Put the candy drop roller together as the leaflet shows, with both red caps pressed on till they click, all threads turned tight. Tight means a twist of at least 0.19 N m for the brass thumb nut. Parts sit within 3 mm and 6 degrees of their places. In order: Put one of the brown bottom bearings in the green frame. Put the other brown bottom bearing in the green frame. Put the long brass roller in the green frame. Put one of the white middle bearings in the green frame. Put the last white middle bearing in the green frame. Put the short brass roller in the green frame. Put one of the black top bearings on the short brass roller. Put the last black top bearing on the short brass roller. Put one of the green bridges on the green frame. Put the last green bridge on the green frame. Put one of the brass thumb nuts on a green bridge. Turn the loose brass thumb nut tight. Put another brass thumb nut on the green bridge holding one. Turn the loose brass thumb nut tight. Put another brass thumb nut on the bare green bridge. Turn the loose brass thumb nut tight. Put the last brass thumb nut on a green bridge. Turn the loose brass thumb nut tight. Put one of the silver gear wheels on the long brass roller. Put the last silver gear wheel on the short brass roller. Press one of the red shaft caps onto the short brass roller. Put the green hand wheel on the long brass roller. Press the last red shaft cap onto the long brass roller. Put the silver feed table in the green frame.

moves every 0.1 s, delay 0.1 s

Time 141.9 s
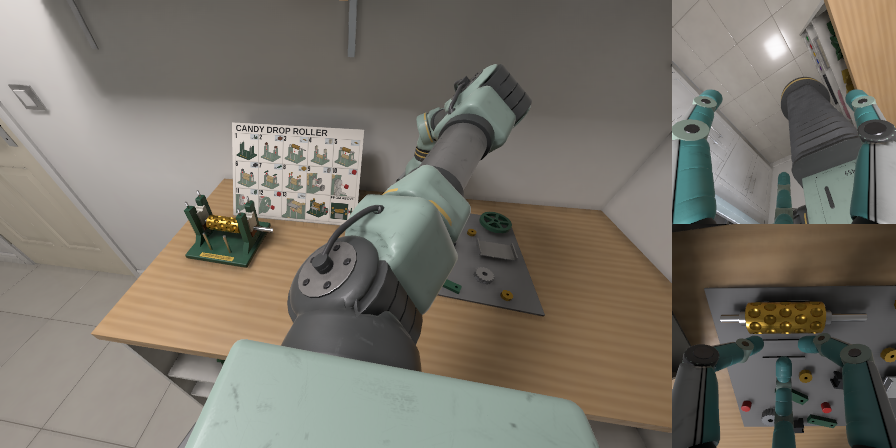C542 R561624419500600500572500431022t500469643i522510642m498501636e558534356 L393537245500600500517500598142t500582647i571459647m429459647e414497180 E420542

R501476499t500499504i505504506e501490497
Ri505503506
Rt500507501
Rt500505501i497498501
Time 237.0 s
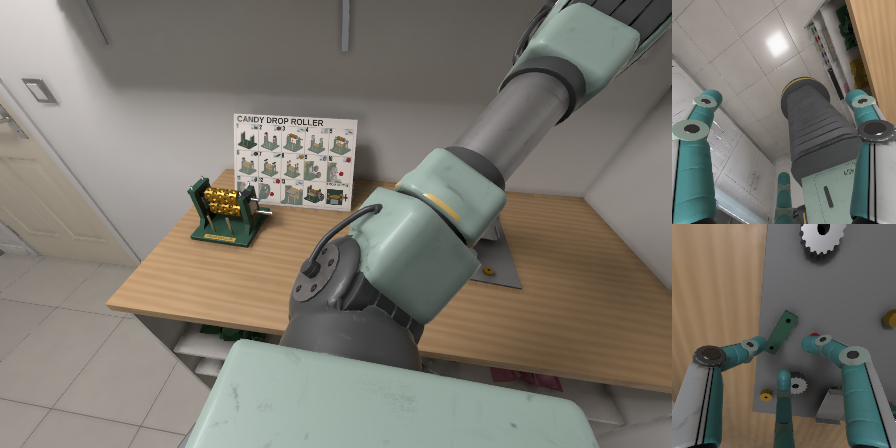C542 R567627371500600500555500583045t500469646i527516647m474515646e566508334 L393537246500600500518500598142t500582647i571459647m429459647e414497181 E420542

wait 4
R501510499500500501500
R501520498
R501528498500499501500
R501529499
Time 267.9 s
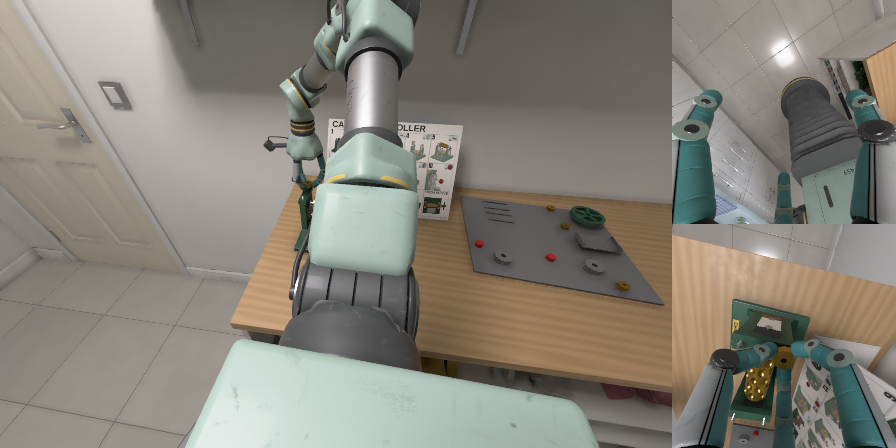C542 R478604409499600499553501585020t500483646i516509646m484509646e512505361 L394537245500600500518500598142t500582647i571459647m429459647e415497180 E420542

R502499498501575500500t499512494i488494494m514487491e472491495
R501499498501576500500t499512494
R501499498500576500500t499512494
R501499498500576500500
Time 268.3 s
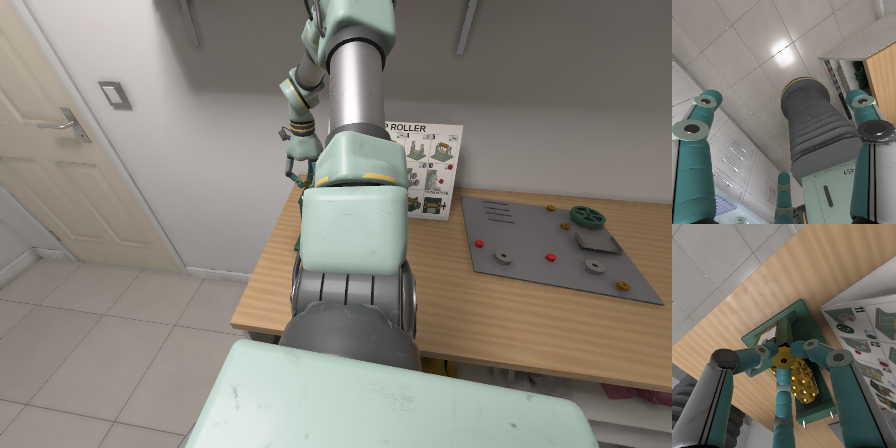C542 R479604409500600499598501517019t500483646i515508646m484509646e504502359 L394537245500600500518500598142t500582647i571459647m429459647e415497180 E420542

R501499498500575500500e465497495
R501499497500575500500
R500499497500575500500t499512494i489496495m514486491
R500499497500575500500
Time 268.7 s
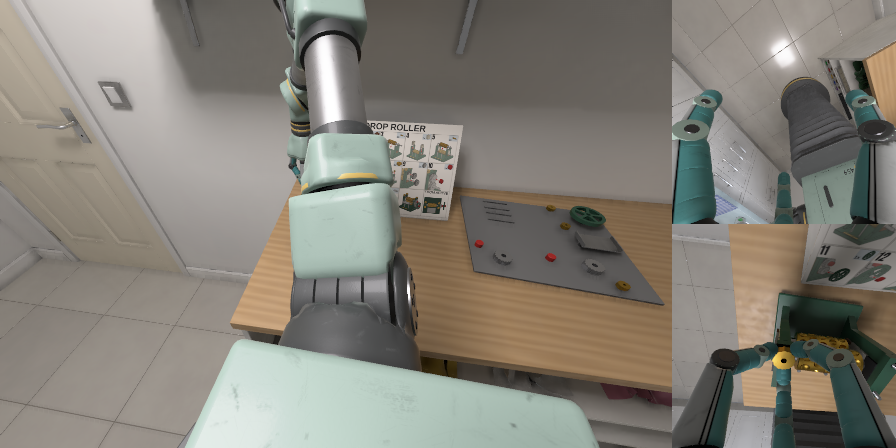C542 R479604409500600500579500438019t500483646i515508646m484509646e494500356 L394537245500600500518500598142t500582647i571459647m429459647e415497180 E420542

R500499498500575500500
R500499498500575500500e459508494
R499499498500575500500t499512494m513487492
R499499498500575500500
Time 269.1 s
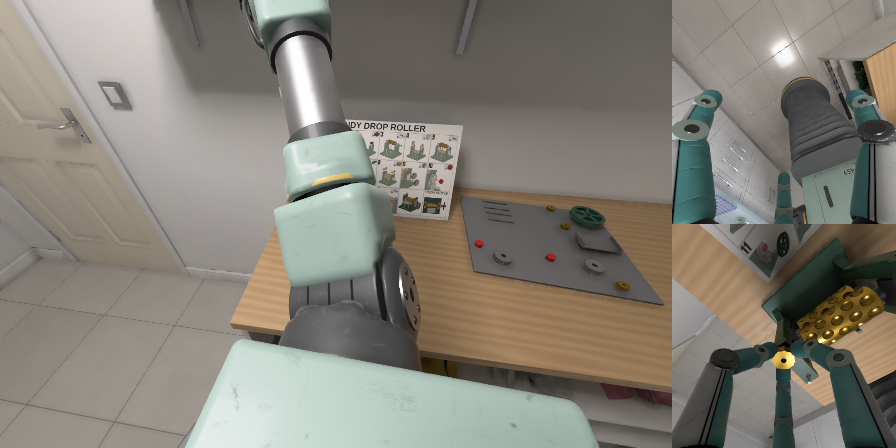C542 R479604409500600500507500400019t500483646i515508646m484508645e484500354 L394537245500600500518500598142t500582647i571459647m429459647e415497180 E420542

R499499499500575500500
R499499499500575500500t499513494m514487491
R499499499500575500500e474515498
R499499499500575500500e484511499
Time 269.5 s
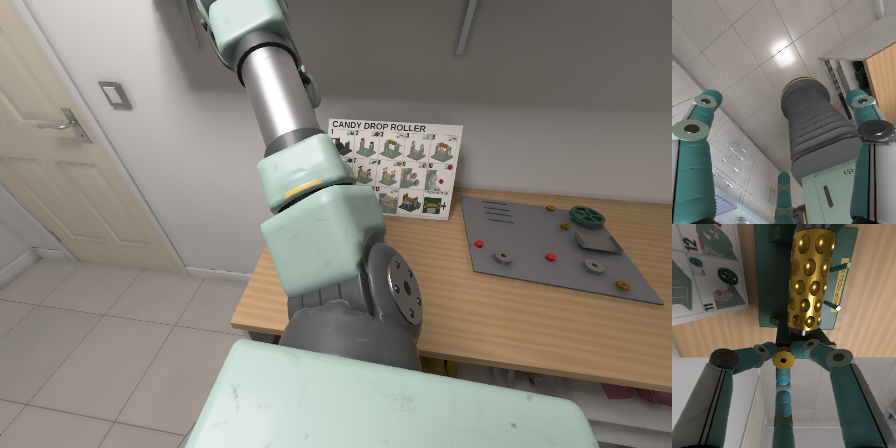C542 R479604409500600500431500428019t500483646i515508646m484508646e471504352 L394537245500600500518500598142t500582647i571459647m429459647e415497181 E420542

R499499499500576500500e494506501
R500499500500576500500e498504502
R500499500500575500500t499513494i490497496e499503502
R500499500500575500500e501502502
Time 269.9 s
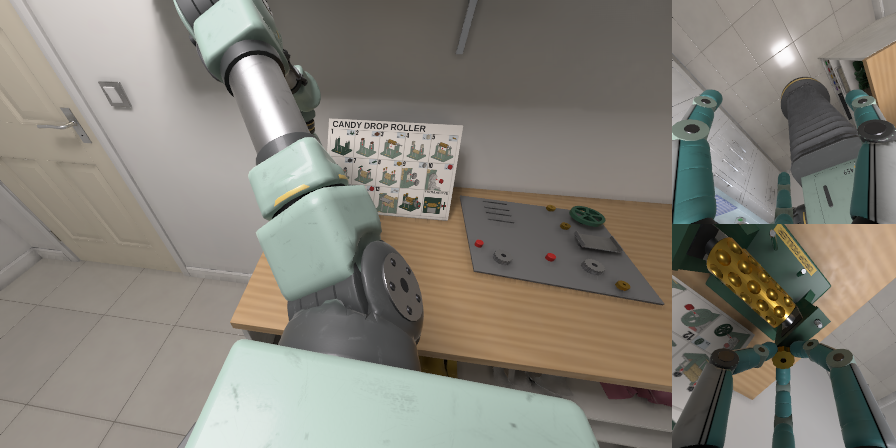C542 R479604409501600499400501504019t500483646i515508646m484508646e467506352 L394537246500600500518500598142t500582647i571459647m429459647e415497181 E420542

R500499500500575500500e499502501
R500499500500575500500e498503501
R501499499500571500500e499502501
R501499499500552500500e501501501
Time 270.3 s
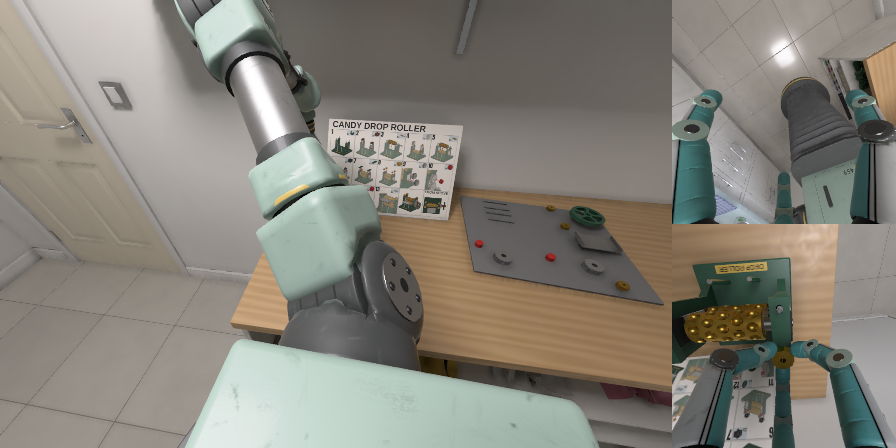C542 R479604409500600499436501577019t500482646i515508646m483508646e468506352 L394537246500600500518500598142t500582647i571459647m429459647e415497181 E420542

R501499499500530500500
hold
Rt499513494i492497497m513488492
hold
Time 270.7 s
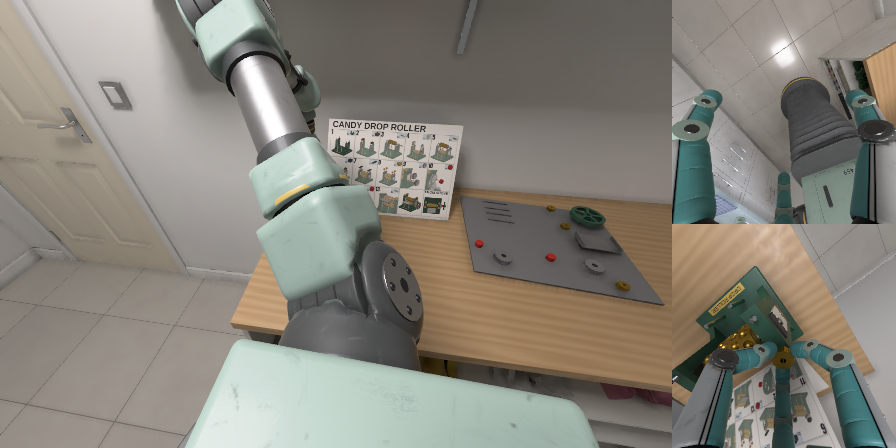C542 R479604409500600499477501597019t500483646i515508646m483508646e468506352 L394537246500600500518500598142t500582647i571459647m429459647e415497181 E420542

hold
R501499499500498500500t499507497i496498498m507493496
Rt500499500i499500500m501500500
R501499499500497500500t500498500i501501500m499501500
R501499499500493500500t500497500i503501500m498501500
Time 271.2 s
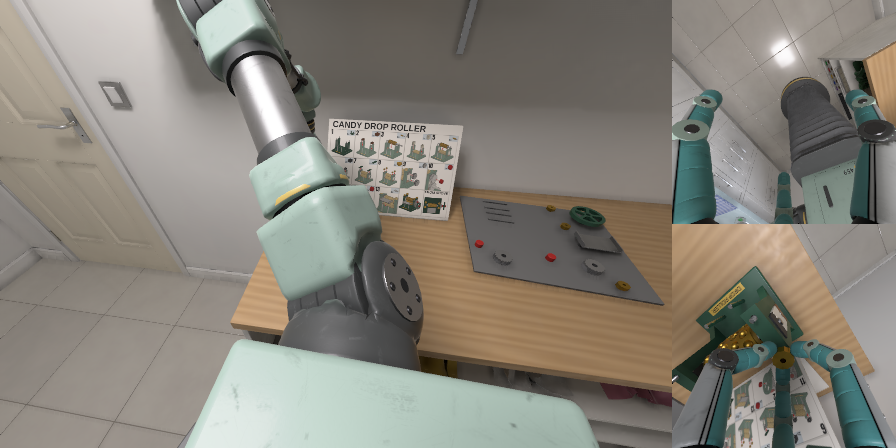C542 R479604409500600499476501597021t500481646i515508646m482509646e468506352 L394537246500600500518500598142t500582647i571459647m429459647e415497181 E420542

R501499499500473500500t500497500i504502500m497501500
R501498498500450501500m497501500
R501498498500431501500m499501500
R502497498500423501500i501501500
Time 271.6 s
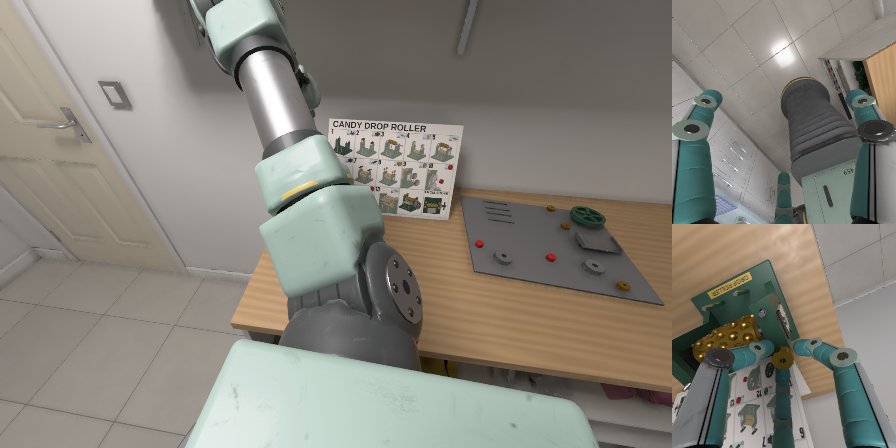C542 R479604409500600498446501584028t500478646i519510646m480510646e472504352 L394537245500600500518500598142t500582647i571459647m429459647e415497180 E420542

R501497499501421501500t500499500i501501500m500501500
R501498499501420501500t500498500i501501500m499501500
R500498499501420500500i501501500m499502500
R500498499500420500500i501501500
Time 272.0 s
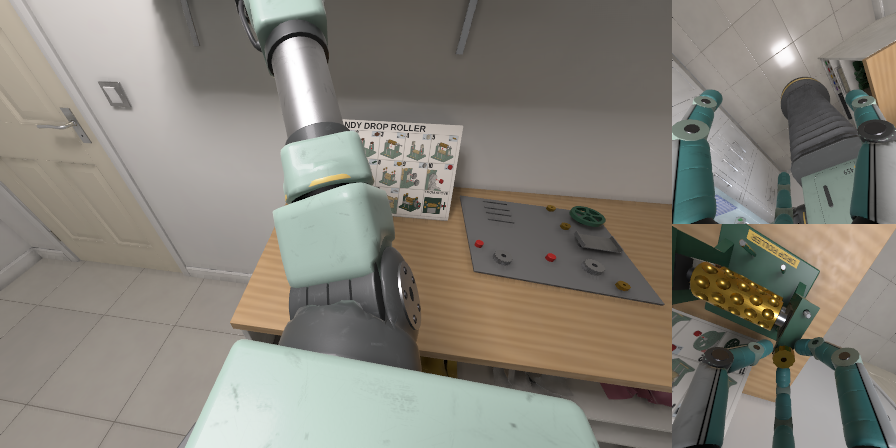C542 R479604409500600499401500512031t500477646i520511646m479511646e484500355 L394537245500600500518500598142t500582647i571459647m429459647e415497180 E420542

R501498499500421500500
R501497499500421500500
R501498498500421501500
R501498498500420501500
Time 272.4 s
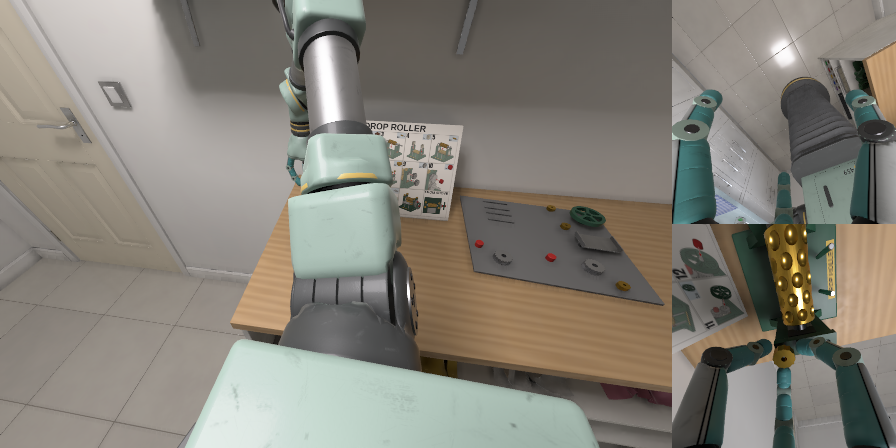C542 R479604409500600499436500423033t500476646i521512646m479512646e498500357 L394537245500600500518500598142t500582647i571459647m429459647e415497180 E420542

R501498498500420501500
R501498499501420500500
R501498499501420500500
R501498499500420500500
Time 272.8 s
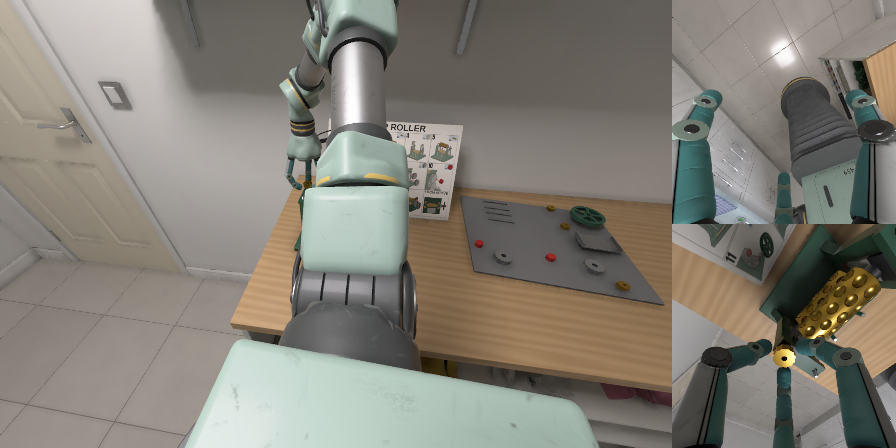C542 R479604409500600500519500402033t500476646i521512646m479512646e508503359 L394537245500600500518500598142t500582647i571459647m429459647e415497180 E420542

R501498499500420500500
R501498499500421501500
R501498499500421501500
R501498498500421501500
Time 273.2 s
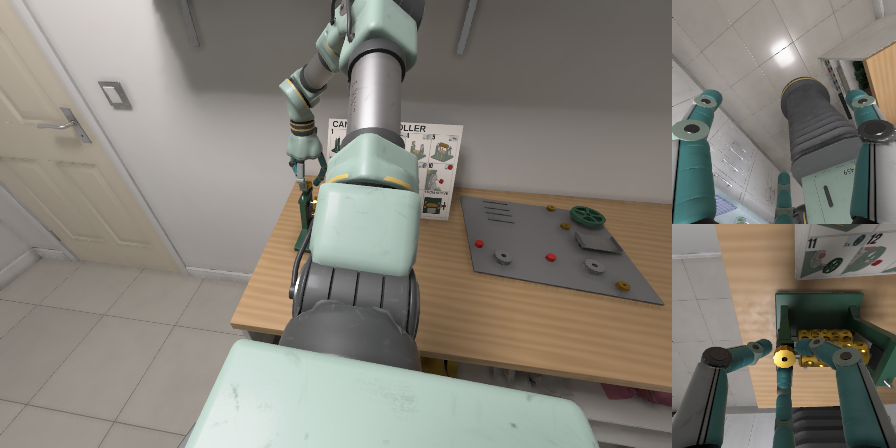C542 R479604409500600499583500444033t500476646i521512646m479512646e514506361 L394537245500600500518500598142t500582647i571459647m429459647e415497180 E420542

R501498498500420500500
R501498498500420500500
R501498498500420500500
R501498499500420501500
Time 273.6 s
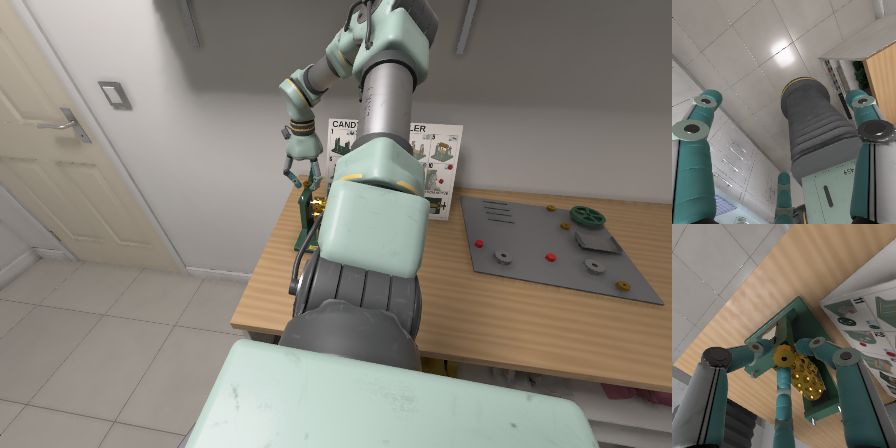C542 R479604409500600499596500528033t500476646i521512646m479512646e520510362 L394537245500600500518500598142t500582647i571459647m429459647e415497180 E420542

R501498499500420501500
R501498499500424501500t500503500i497498500m503498500
R501498498500445500500t500511500i490494500m509495500
R501498498500470500500m509495500
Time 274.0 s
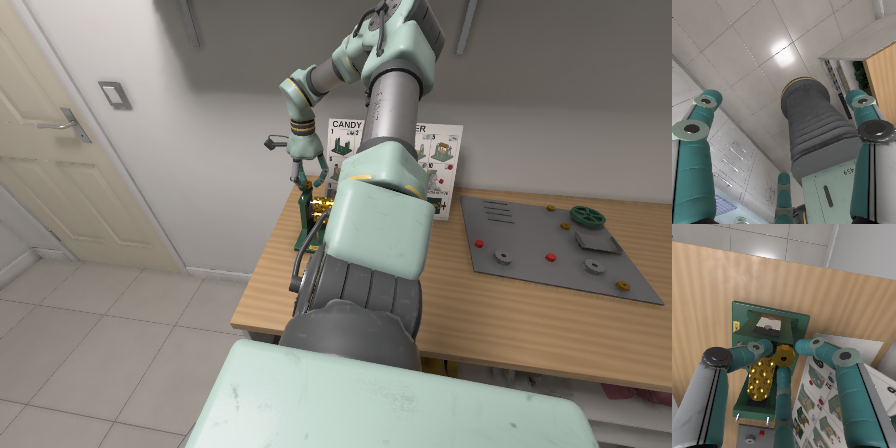C542 R479604409500600499540501591030t500478646i520511647m480511646e524514363 L394537245500600500518500598142t500582647i571459647m429459647e415497180 E420542

R501498499500491500500t500503499i495497498m504498498
R501498499500504500500t500507495i490494493m510494493
R501499499500527500500t500512492i483489488m518490489
R501498499500550500500t500514492i482489488m518491489
